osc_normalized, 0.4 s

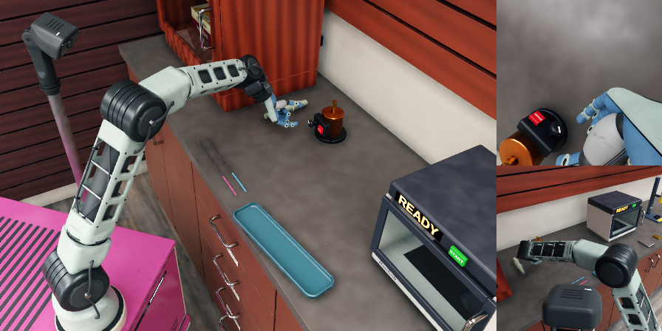R 679 559 977, 85 46 -26, -11 -34 -94, 30, tips 12 10 105, 12 69 106, 6 36 62, -8 34 55, -18 32 50. Camera 907 -639 1856, -23 71 -67, 95 30 -1

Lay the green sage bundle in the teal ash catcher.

[-0.101, 0.113, 0.072, 0.327, 0.443, -0.501, 0.12, -0.001, -0.018, 0.000, 0.000, 0.019, 0.000, 0.000, 0.000, 0.000, 0.000, 0.000, 0.000, 0.000, 0.000, 0.000]
